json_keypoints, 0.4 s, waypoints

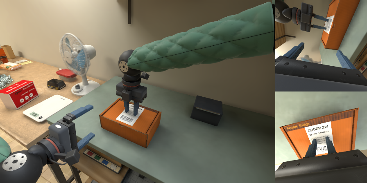R 686 122 87, 0 0 -100, 2 -100 0, 30. L 533 198 113, 99 1 -14, -14 0 -99, 110. Base. Camera 307 -101 452, 76 39 -52, 47 -88 3
{"right": {"points": [686.2, 121.3, 206.8, 685.9, 146.9, 86.9, 686.9, 96.6, 86.7]}, "left": {"points": [414.2, 196.8, 129.3, 523.9, 197.7, 48.4, 542.0, 197.9, 176.7]}, "base": [0.0, 0.0, 0.000]}

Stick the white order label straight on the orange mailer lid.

{"right": {"points": [682.6, 122.5, 210.8, 682.2, 148.1, 90.9, 683.2, 97.8, 90.7]}, "left": {"points": [414.3, 196.3, 128.1, 524.5, 197.6, 47.6, 541.9, 197.9, 176.5]}}
